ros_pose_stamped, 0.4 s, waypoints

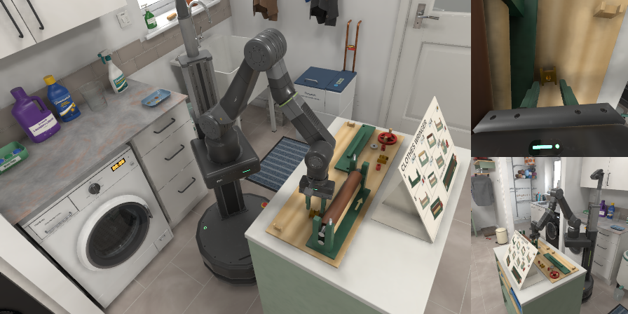R 510 202 35, 9 -8 -99, -70 -72 0, 39. Base. Camera 1128 -175 937, -74 15 -66, 33 93 -15
pose: {position: {x: 0.5103, y: 0.2022, z: 0.0347}, orientation: {x: 0.925, y: -0.376, z: 0.055, w: 0.021}}
gripper: {position: 0.0394}
base: {forward: 0.0000, left: 0.0000, turn_left: 0.000}

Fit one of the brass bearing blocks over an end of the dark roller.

pose: {position: {x: 0.5109, y: 0.2022, z: 0.0388}, orientation: {x: 0.926, y: -0.372, z: 0.055, w: 0.022}}
gripper: {position: 0.0004}
